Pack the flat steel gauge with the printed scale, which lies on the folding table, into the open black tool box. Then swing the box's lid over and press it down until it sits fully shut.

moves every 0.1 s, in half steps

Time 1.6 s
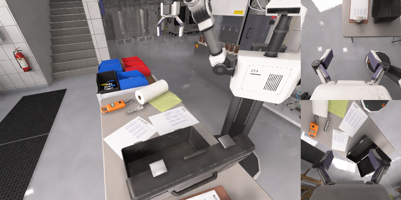C534 R522530430500600500588500452096e574509479 L662551310448582476472510595096e727501393

R504498502500500500471 L504498502
R504498502500472500500
R504498502500426500500
R504498502500396500500
R502498502500388500500
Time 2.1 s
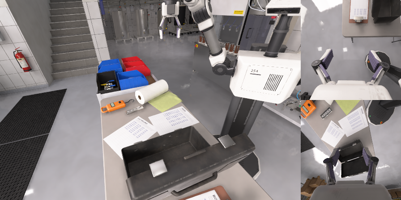C534 R522530430500600500600500505067e573509479 L663551310448582476472510595096e727501393

R488518506502406500500
R466546514504436502500
R448568520504458502500
R442576524506464504500
R442578526506464504500
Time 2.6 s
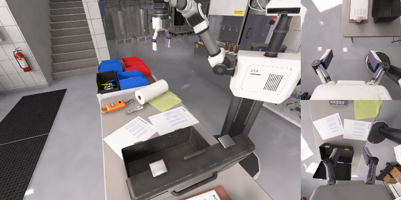C534 R511545434498600504584499555067e567513483 L662551310448582476472510595096e727501393

R446576526504464504500
R446578526504464506500
R446576526504464508500
R446578526504464508500
R448578526504464506500
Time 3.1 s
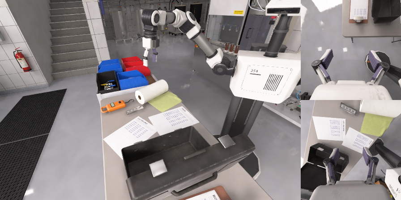C534 R495566440493600506561499579067e556522491 L663551310448582476472510595096e727501393

R448578528504464506500
R448578528504464508500
R448580528502464510500
R448580526502462508500
R448580528502462508500
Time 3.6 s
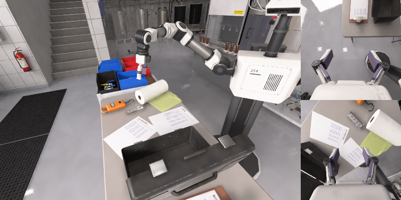C534 R481588447486599505530499595067e546535499 L663551310448582476472510595096e727501393

R450582528502464510500
R450584528502464510500
R450582528502464510500
R452584526502464510500
R452588528502464510500
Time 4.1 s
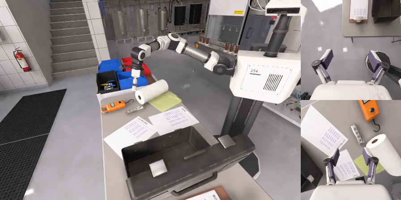C534 R467611454478598500496499600067e538552507 L662551310448582476472510595096e727502393

R454590528502466510500
R456592528500468510500
R458594526498468510500
R462596524498470510500
R468598522496476510500
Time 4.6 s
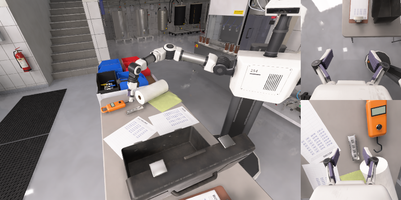C534 R455636460472596492468498595067e533571512 L662551310448582476472510595096e728502392

R476600520494480510500 L504500500
R482592516494486508500
R490580510494492506500
R494560504
R498542498
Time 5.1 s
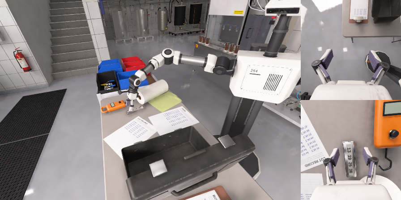C534 R451658462469594486459500591067e531579510 L662551310448582476472510595096e727502392

R500522496500502502500
R502508500
hold
hold
hold
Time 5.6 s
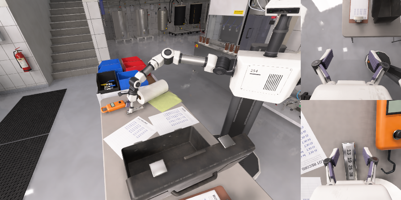C534 R450660462469594486459500591067e530577507 L662551310448582476472510595096e728502392

hold
hold
R508494502
R510492502
hold
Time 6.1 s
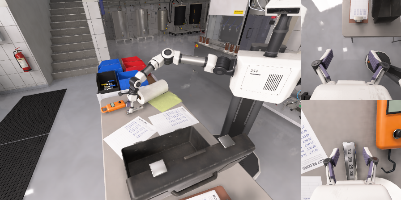C534 R451660462469594486459500591067e530578508 L662551310448582476472510595096e727502392

hold
hold
hold
R506500502
R508504502
R510506502
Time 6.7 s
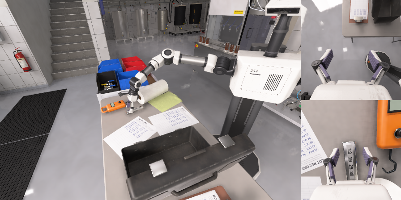C534 R451661462469594486459500591067e530578508 L662551310448582476472510595096e727502392

R510506500
R510508500
R508508500
R506508502
R504506502
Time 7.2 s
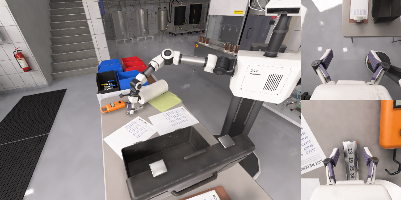C534 R452664461469594486459500591067e530579507 L662551309448582476472510595096e727502392

R504506502
R504506502
R506508502
R506508502
R504496502
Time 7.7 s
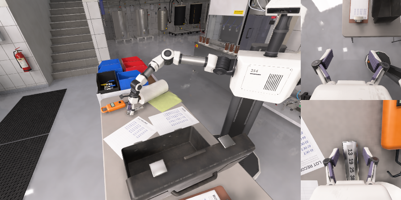C534 R452666461468594486459500591067e529578505 L663551310448582476472510595096e727501392

hold
R504496502
hold
hold
hold
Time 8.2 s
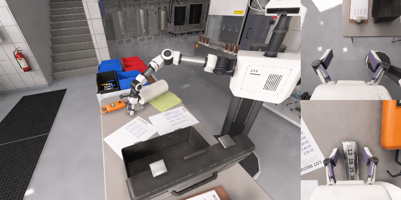C534 R452666461469594486459500591067e529578506 L662551310448582476472510595096e727502392

R506492502
R504488502500500500460
R504490502500500500460
R504494502500500500460
R506496502500500500472
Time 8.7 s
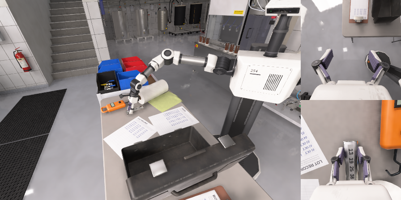C534 R452665462469594486459500591039e530578506 L663551310448582476472510595096e727502392

hold
hold
R504494502
R504484502
R506472502
R506460502
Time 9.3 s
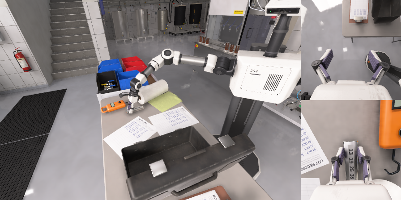C534 R452663462469594486459500591039e530579508 L662551309448582476472510595096e727502392

R506452502
R506466502
R506486502
hold
hold
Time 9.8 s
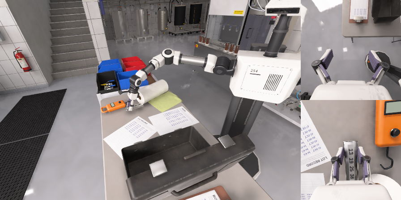C534 R452657461469594486459500591039e531579511 L662551309448582476472510595096e727502392

hold
hold
R508494504
hold
R506494504
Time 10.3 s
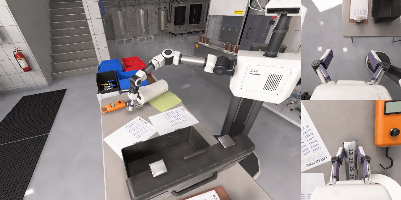C534 R452656462469594486459500591039e531580512 L662551310448582476472510595096e728502392

hold
hold
hold
R516484474
R528472444502502498500
R536462420
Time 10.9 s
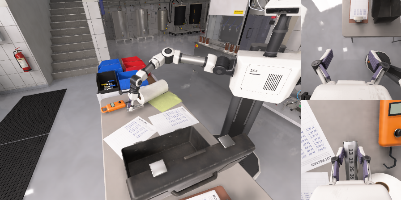C534 R454654456469594487460500592039e531575508 L662551310448582476472510595096e728502392

R540458408502500498500
R540456402502500498500
R540458402502502498500
R540458402502502498500
R540458402502502498500
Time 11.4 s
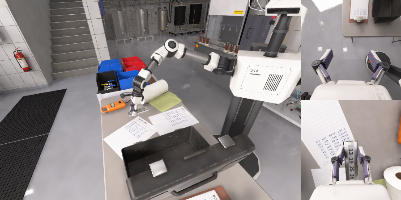C534 R464645430470595490462497592039e532557484 L662551309448582476472510595096e727501393

R540458400
R542458400500502500500
R542458400500502500500
R542458400502502500500
R542460398
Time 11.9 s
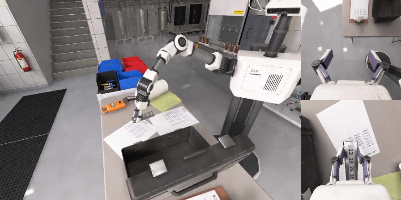C534 R474635404470595493464495593039e539546458 L662551309448582476472510595096e727501393

R542462398500502500500
R544464400500502500500
R544466400500502502500
R546468398498502502500
R546474398498502502500
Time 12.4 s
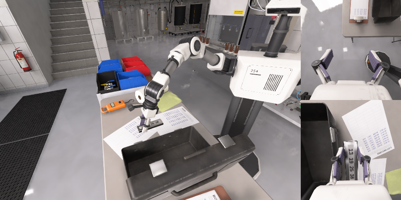C534 R485628377469595495466494594039e551545434 L662551309448582476472510595096e727501393

R548484398
R550496398496500502500
R550520408494500502500
R548542418492500502500
R540568434
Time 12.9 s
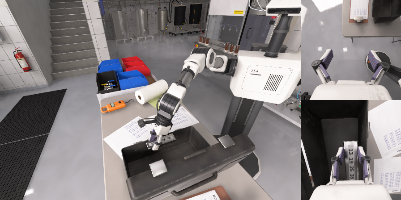C534 R497631351467594493467496594039e561555415 L663551309448582476472510595096e727501393

R532584452494498500500
R522592470494498498500
R516586482494498498500
R508572492
R504556498
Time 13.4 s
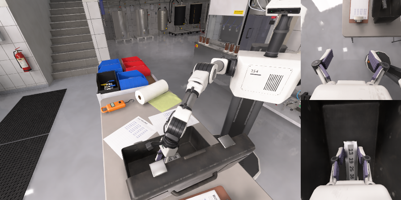C534 R503653342468594489466499594039e563571407 L663551309448582476472510595096e728501393

R502544502
R502532504
R502520504
R500510504500500502524
R500502504
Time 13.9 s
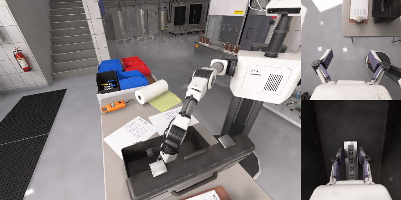C534 R503663342468594489466500594042e563577406 L663551309448582476472510595096e728501393

hold
hold
hold
hold
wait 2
R500498502
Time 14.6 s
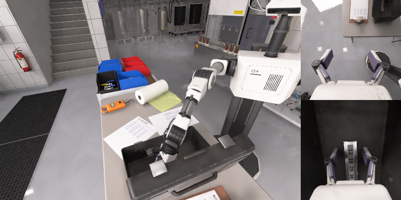C534 R503663342467594489466499594064e563577406 L663551309448582476472510595096e728501393

R500500502
hold
hold
hold
R504466504498500500500
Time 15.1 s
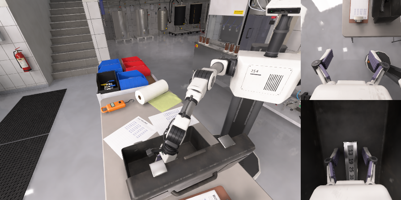C534 R502663342467594489466499594064e562578406 L663551309448582476472510595096e727501393

R506432504496500500500
R520408504488500504500
R538402504480500510500
R552406504472500512500
R558418504466500512500
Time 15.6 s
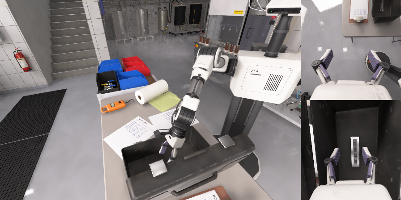C534 R511640342461588473466514593064e567552412 L663551310448582476472510595096e728501393

R560430502464498508500
R558438500466496504500
R554442500470494498500
R552446500474492496500
R548450500476492494500
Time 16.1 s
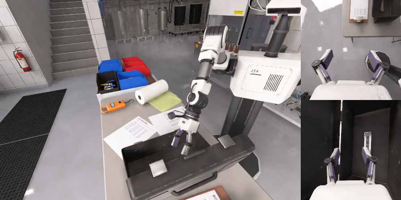C534 R525624341461576448461538584064e575532422 L663551309448582476472510595096e727501393

R546452500480490490500
R544452500482490488500
R542452498482490488500
R538452496486490486500
R536454496490490486500e508482518 Le496500494
